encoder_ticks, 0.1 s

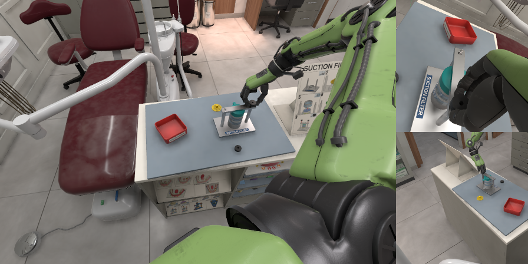R joints -55 118 67 58 76, 436 -493 149, -13 2 -99, 59 81 -6, 18, tips 16 29 124, 23 63 124, 5 63 123, -10 40 59. Torso joints 706. Base. Camera 112 -38 652, 50 -30 -81, -52 -86 0
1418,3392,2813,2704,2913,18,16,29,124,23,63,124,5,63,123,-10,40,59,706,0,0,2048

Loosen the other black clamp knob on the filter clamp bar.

1377,3441,2777,2776,2745,4,16,49,117,22,56,122,6,57,122,-10,41,57,706,0,0,2048
